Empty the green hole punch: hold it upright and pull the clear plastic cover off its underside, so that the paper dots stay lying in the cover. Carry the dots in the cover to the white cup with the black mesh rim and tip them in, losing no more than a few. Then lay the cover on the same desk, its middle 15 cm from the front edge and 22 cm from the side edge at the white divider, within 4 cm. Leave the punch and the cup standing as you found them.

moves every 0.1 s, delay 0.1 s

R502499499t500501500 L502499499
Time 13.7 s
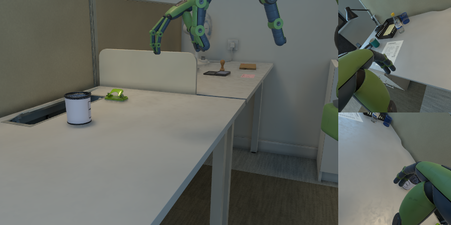C516 R506525508500600500408500461118t515472641i523610644m506610644e605419496 L527509373500600500592500539118t515527641i523390644m506390644e633419344

R501499501499502500500t500503501i500498500m500499500
R499500504498504500500t500508503i500493501m500495500
R496503510496509500500t500503501i500496500 L501499500
R494505516493514499500t500506502i500499500m500499500
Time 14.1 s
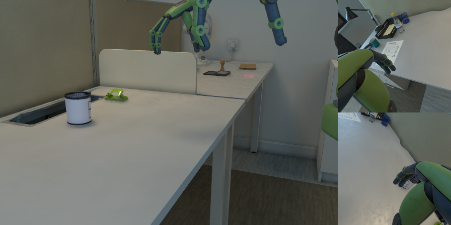C516 R506526510500600497406499465112t515478643i523605644m506606644e604419497 L527509373500600500592500539118t515527641i523390644m506390644e633419344

R492507520491518499500t500502500i500500499m500498500
R491507523490519498500t500503501i500498500
R491507522490520498500t500509503i500493501m500495500
R491507522490520499500t500501499i500497500m500498500
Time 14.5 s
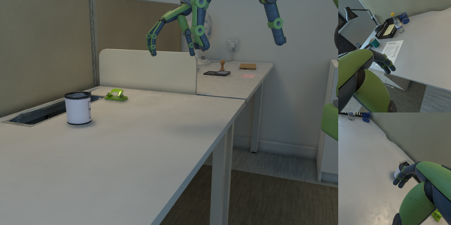C516 R502528517501599485401499488106t515483644i523603644m506604644e599421500 L527509373500600500592500539118t515527641i523390644m506390644e633419344

R492508522491520499500t500500499i500494500m500495500
R492508523491520499500t500498498m500494500
R492508523490520499500t500502502i500492500m500490500
R492508522490520499500t500508500i500496500m500495500
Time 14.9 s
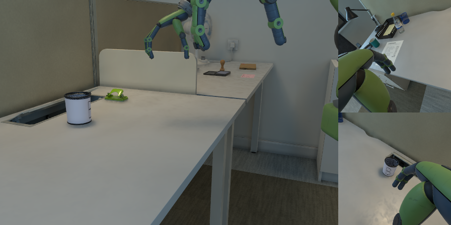C516 R498532524497596473401501514098t515483644i523596644m506596644e594424503 L527509373500600500592500539118t515527641i523390644m506390644e633419344

R491507522490520499500i500492500m500495500
R492508522491520498500i500495500m500494500
R492508522491520498500t500506500i500491500m500489500
R492509521490520498500t500508499i500495500m500495500
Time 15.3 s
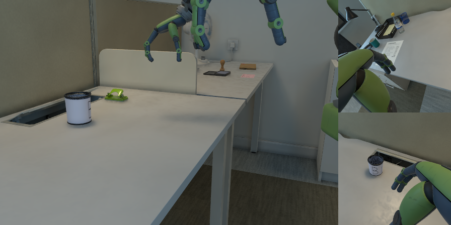C516 R495535532492592463408507537083t515489645i523588644m506588644e590427505 L527509373500600500592500539118t515527641i523390644m506390644e633419344

R492508521490520499500t500509500i500495500m500495500
R492509522490520499500t500506501i500495500m500495500
R492508522491520499500t500509501i500495500
R492509521491520499500t500509501i500495500m500495500
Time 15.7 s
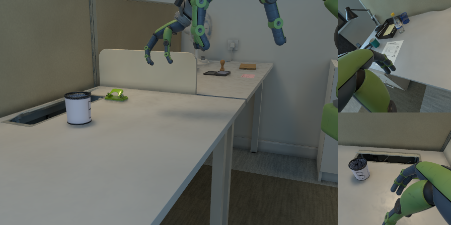C516 R491538540483587454420515558065t515500645i523581644m506581644e585430508 L527509373500600500592500539118t515527641i523390644m506390644e633419344

R493509521491520499500t500508501i500495500m500495500
R493509521490520498500t500504500i500495500m500495500
R493509521490520498500t500504500i500494500m500495500
R492509520490520499500t500502500i500497499m500499499
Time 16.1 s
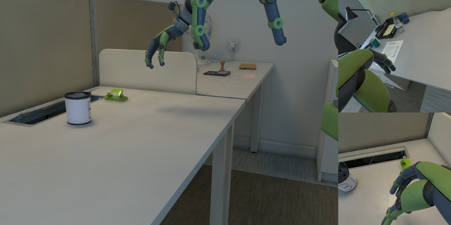C516 R487542547473582449437525574051t515508646i523574644m506575644e580434510 L527509373500600500592500539118t515527641i523390644m506390644e633419344

R492510520491521499500t500511501i499492498m500496499
R493510521491521499500t499502500i500497500m500497500
R493510520490520498500t499501500m500496501
R493510521490520498500t500502500i501500500m500500501
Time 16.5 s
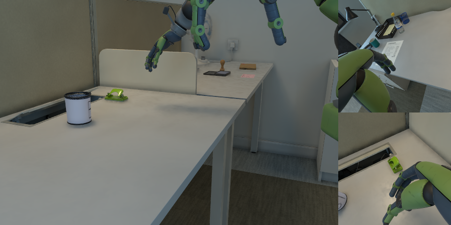C516 R483545555461576448458536584042t515513646i523569644m506571644e574438511 L527509373500600500592500539118t515527641i523390644m506390644e633419344

R492510520490520498500t500508501i500496499m500499499
R493511520491520499500t500501500i500499500m500499500
R493510519491520499500t500504501i500496500m500496500
R493511519490520499500t500497500i500501501m500500501
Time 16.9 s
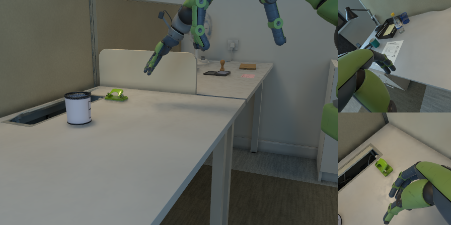C516 R479550562449570450481547586036t515517647i523567643m506569644e568443512 L527509373500600500592500539118t515527641i523390644m506390644e633419344

R492510519490520498500m501500500
R492510520490520498500t500502500i500499500m500499500
R492510519491520498500t500500499m500497500
R493511519491520498500t500503500i500496499m500498499
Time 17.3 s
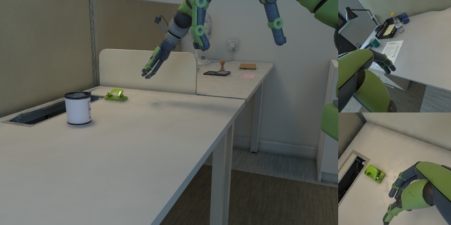C516 R475554570439566455503558581034t515518647i523566644m506568644e560449511 L527509373500600500592500539118t515527641i523390644m506390644e633419344

R492511518490520499500t500512501i499491498m500495499
R492510519490520499500t500502500i500499500m500499500
R492510519490520499500t500506500i500497500m500497500
R492509518491520498500t500495499i501503502m500500501
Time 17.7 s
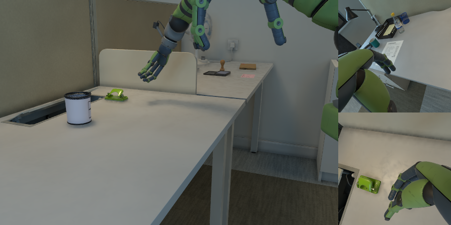C516 R472558578430562464524568570025t515523647i523561643m506565643e554457511 L527509373500600500592500539118t515527641i523390644m506390644e633418344

R494508515492517498500t500498499i500501500
R495506511494513499500t500496499i500501500m500498500
R498503507497508500500t500498500m500498500
hold
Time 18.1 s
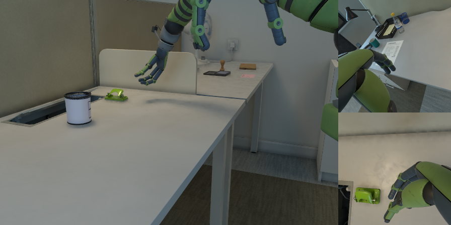C516 R469560583425560472536573558027t515521647i523562643m506563644e549463512 L527509373500600500592500539118t515527641i523390644m506390644e633418344

R501499500500501500500
hold
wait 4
R502497500
hold
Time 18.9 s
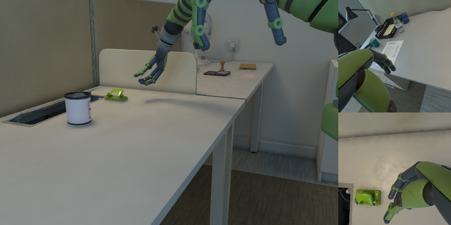C516 R469561583425560472537573558028t515520647i523562643m506563644e549463511 L527509373500600500592500539118t515527641i523390644m506390644e633418344

R502497499
hold
R501498499
hold
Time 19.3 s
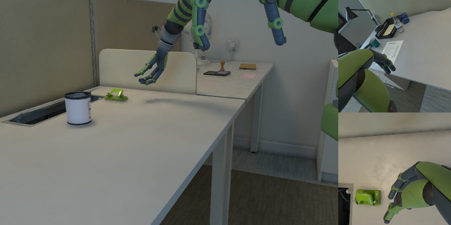C516 R469560583425560472537573558028t515520647i523562643m506563644e549462511 L527509373500600500592500539118t515527641i523390644m506390644e633418344

R500499500
R495502503
R488505506
R479510511500499500500
R472513514
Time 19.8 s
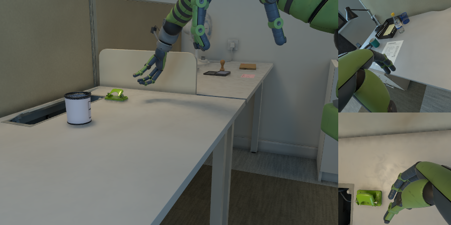C516 R466562584425560472537573558028t515520647i523562643m506563644e547468513 L527509373500600500592500539118t515527641i523390644m506390644e633418344

R468516517
R467516517500499501500
R470517515
R475517511i500501501
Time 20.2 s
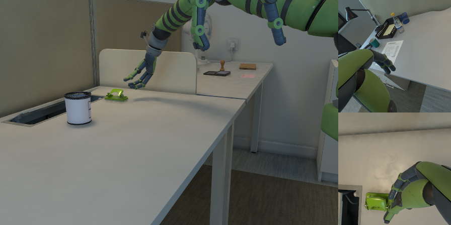C516 R454568590426561471536573559028t515520647i523562643m506563644e543487519 L527509373500600500592500539118t515527641i523390644m506390644e633418344

R482515505i500500501
R488512501t500502500i500498500m500497500
R491508498t500503500m500498499
R493505496t501511501i499494498m500496499
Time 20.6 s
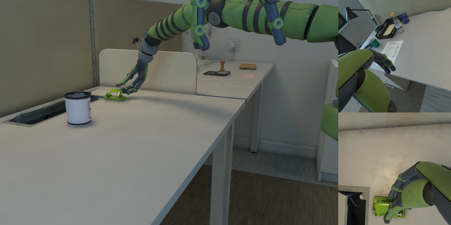C516 R447574592426560471536573559026t515520647i523561644m506561644e542498522 L527509373500600500592500539118t515527641i523390644m506390644e633418344

R495502496t500500499i500499500m500499500
R496500496t500506500i500496499m500497500
R497499497t500498499i501500501m500499501
Rt500504500i500497501m500496501
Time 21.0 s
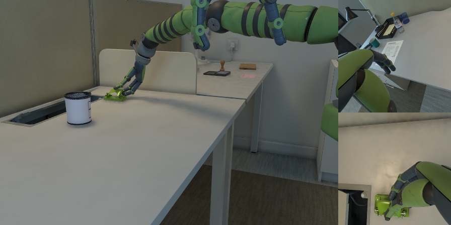C516 R445575591426560471536573559017t515526647i523558643m506558643e542501522 L527509373500600500592500539118t515527641i523390644m506390644e633418344

R500498498t500503499i500502500m500495500
R500498498t500504500i500502500m500494500
Rt500504500m500494500
Rt500505499m500500499
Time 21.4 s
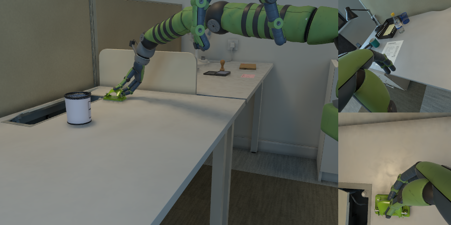C516 R444575591426560471536573559012t515530646i523559644m506553644e541501522 L527509373500600500592500539118t515527641i523390644m506390644e633418344

Rt500504499m500501499
Rt500507500i499495499m500495498
Rt501516499i498488496m500489496
Rt502528496i497483492m499485493
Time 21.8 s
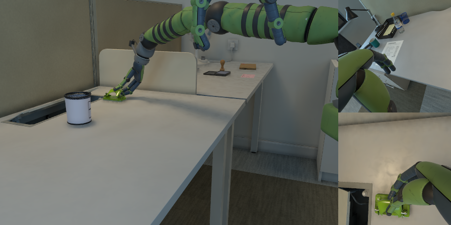C516 R444575591425560471536573559007t515533646i523557643m506553644e541501522 L527509373500600500592500539118t515527641i523390644m506390644e633418344

Rt502529495i498485493
Rt502531495i498485494m499486494
hold
hold
